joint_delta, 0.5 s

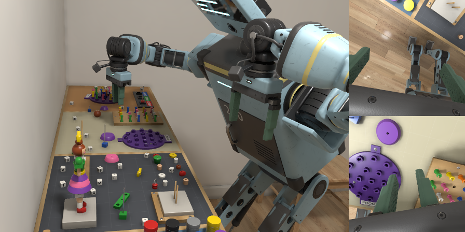R joints 79 81 -37 123 92 -104 30, 389 -411 135, -1 0 -100, 16 -99 0, 28. L joints 156 60 -88 132 126 -102 76, 321 244 280, 0 0 -100, 0 -100 0, 110. Torso joints 366. Base. Camera 876 809 576, -49 -80 -35, -86 50 8

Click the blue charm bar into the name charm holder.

R697302291411441478453500 L501500501499502499500500 T499 B500500500
